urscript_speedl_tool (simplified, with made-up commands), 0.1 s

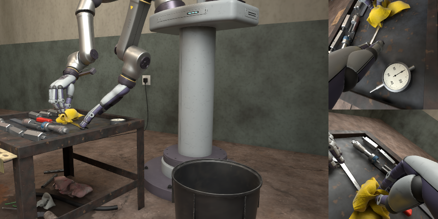R -394 162 1018, 5 98 -17, -35 -14 -93, 0, tips 18 46 136, 23 64 139, 5 60 139, -12 51 133. L -171 203 930, 17 98 1, 98 -17 5, 35, tips 61 -114 82, 34 -159 105, 5 -173 107, -22 -160 106. Camera 211, 0 15 99, 100 0 0

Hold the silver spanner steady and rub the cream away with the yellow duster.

right: speedl(in_tool([0.000, 0.000, 0.000, 0.00, 0.00, 0.00]), a=5)
right: rq_move(254)
right: set_thumb([0.000, 0.000, 0.000])
right: set_index([0.000, 0.000, 0.000])
right: set_middle([0.000, 0.000, 0.000])
right: set_ring([0.000, 0.000, 0.000])
left: speedl(in_tool([0.002, 0.006, 0.010, 0.00, 0.00, 0.00]), a=5)
left: rq_move(174)
left: set_thumb([0.000, 0.000, 0.000])
left: set_index([0.000, 0.000, 0.000])
left: set_middle([0.000, 0.000, 0.000])
left: set_ring([0.000, 0.000, 0.000])
